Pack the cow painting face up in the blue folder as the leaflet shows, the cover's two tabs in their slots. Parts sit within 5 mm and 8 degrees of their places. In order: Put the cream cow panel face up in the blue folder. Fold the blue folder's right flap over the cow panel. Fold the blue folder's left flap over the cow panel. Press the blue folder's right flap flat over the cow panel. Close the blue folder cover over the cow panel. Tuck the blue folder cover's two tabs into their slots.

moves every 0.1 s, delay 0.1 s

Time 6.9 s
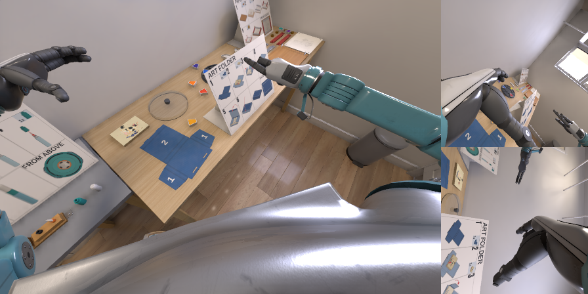C560 R533573364474541587413451497072t515488623i516606624m506544574e622566278 L429548323595519527528494404096t515537606i521370607m504370608e392592237

R484550493467503500500e479527510
R479543483470496497500e480521511
R477535476473490496500e481517512
R475526471476485497500e482514512
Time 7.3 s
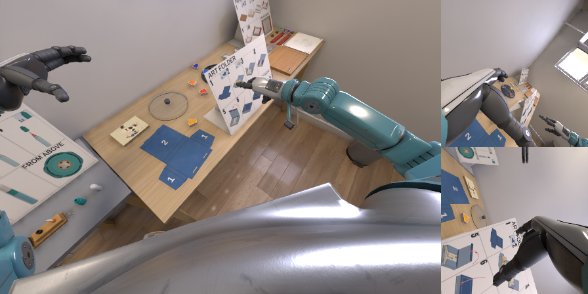C560 R527596361479577560414456526072t515488623i516606624m506544574e613578282 L429548323595519527528494404096t515537606i521370607m504370608e392592237

R475517467479482498500e483511512
R475509465482479499500e483509512
R476502463484477501500e484508512
R479497464487477502500e484507512
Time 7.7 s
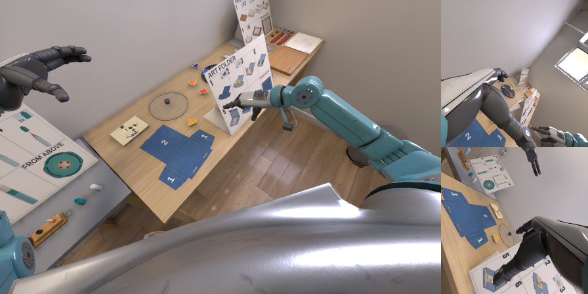C560 R516604346471592528407466516072t515488623i516606624m506544574e606583287 L429548323595519527528494404096t515537606i521370607m504370608e392592237

R482493465489477504500e485506510
R485489467491478505500
R488487470493479506500
R491487474494481506500
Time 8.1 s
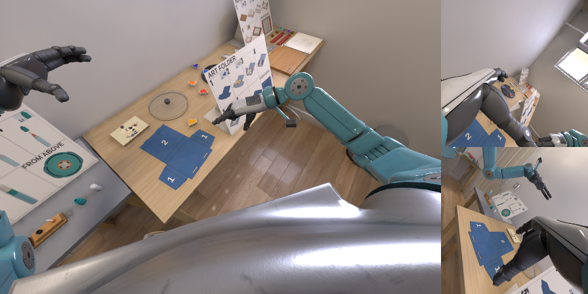C560 R508602331462592502408462490072t515488623i516606624m506544574e600585291 L429548323595519527528494404096t515537606i521370607m504370608e392592237

R493488478495483506500
R495489482496486505500
R497491486497489504500
R498493490498492503500
